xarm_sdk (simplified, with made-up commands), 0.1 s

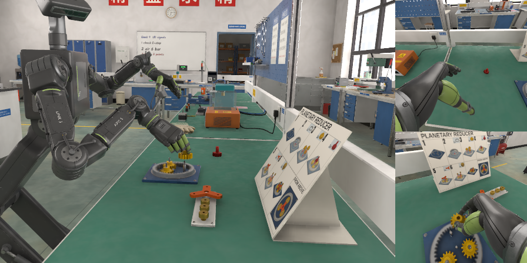R 484 -215 105, 49 34 -80, 57 -82 0, 8, tips 15 30 124, 15 62 125, 7 44 64, -10 42 57, -21 41 52. L 438 273 253, 12 -53 -84, -98 -22 -1, 96, tips 15 12 123, 21 -106 124, 4 -106 125, -13 -107 122, -28 -104 102. Base. Camera 399 -1332 399, 11 97 -20, 99 -11 2
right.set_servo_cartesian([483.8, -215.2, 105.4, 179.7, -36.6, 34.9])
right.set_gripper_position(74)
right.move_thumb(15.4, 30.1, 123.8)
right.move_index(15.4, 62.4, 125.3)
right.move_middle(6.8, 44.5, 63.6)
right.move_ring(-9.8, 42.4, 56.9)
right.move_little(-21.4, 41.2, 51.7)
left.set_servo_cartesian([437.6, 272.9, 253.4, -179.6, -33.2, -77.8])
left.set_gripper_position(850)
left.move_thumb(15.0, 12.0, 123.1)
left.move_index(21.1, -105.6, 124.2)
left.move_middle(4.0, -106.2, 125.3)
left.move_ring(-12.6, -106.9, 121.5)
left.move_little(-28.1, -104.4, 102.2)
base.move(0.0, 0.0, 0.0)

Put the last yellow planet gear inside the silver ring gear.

right.set_servo_cartesian([483.3, -192.1, 100.5, 179.7, -36.5, 36.4])
right.set_gripper_position(0)
right.move_thumb(16.3, 37.0, 121.9)
right.move_index(16.5, 55.2, 123.3)
right.move_middle(6.7, 44.6, 63.8)
right.move_ring(-10.1, 42.8, 56.6)
right.move_little(-21.0, 41.2, 51.7)
left.set_servo_cartesian([437.6, 272.8, 253.5, -179.6, -33.2, -77.8])
base.move(-0.1, 0.1, 0.0)
